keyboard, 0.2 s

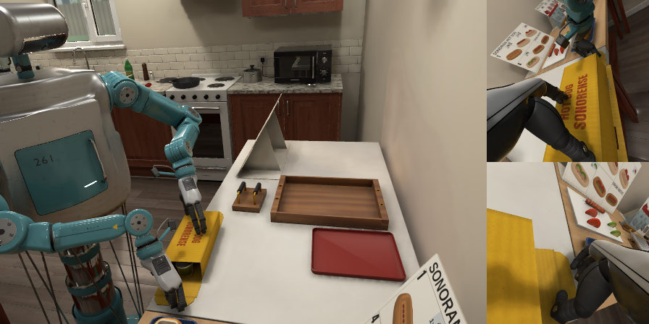R -225 672 649, -5 100 6, 60 8 -80, 28, tips 16 17 107, 16 77 107, 6 43 74. L -194 593 891, 1 100 0, -45 1 89, 96, tips 16 12 123, 21 -105 125, 5 -107 125. Base. Camera 670, -3 41 91, 100 7 0

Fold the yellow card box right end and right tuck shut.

R> w3 index 0 -1 1 L> x8
